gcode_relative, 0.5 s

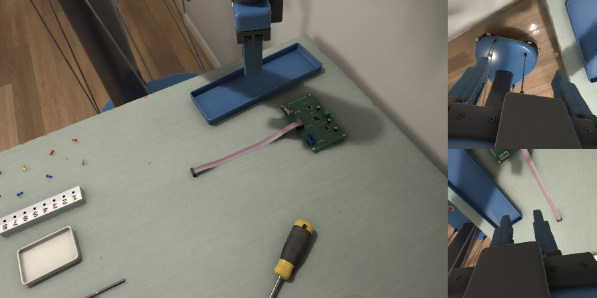R 485 -432 188, -1 0 -100, 26 -96 0, 32. L 454 -84 225, 0 0 -100, 0 -100 0, 94. Camera 573 -884 597, -20 53 -82, 97 21 -10

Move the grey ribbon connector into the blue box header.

T1 G91 G1 X90.0 Y13.6 Z2.9 A0.2 B0.0 C16.9 S32.1
